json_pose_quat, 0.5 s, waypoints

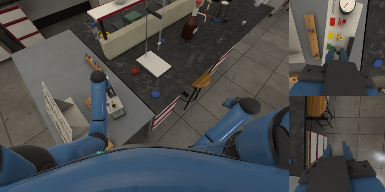R 357 -529 225, 37 -30 -88, -63 -77 0, 36. L 536 230 182, 22 11 -97, 43 -90 0, 19. Base. Camera 96 -4 885, 48 -3 -88, -6 -100 0
{"right": {"position": [0.357, -0.529, 0.225], "rotation": [0.081, 0.913, -0.325, 0.234], "gripper": 0.036}, "left": {"position": [0.536, 0.230, 0.182], "rotation": [0.027, -0.968, -0.219, -0.120], "gripper": 0.019}, "base": [0.000, 0.000, 0.000]}

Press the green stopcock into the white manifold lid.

{"left": {"position": [0.535, 0.230, 0.164], "gripper": 0.000}}
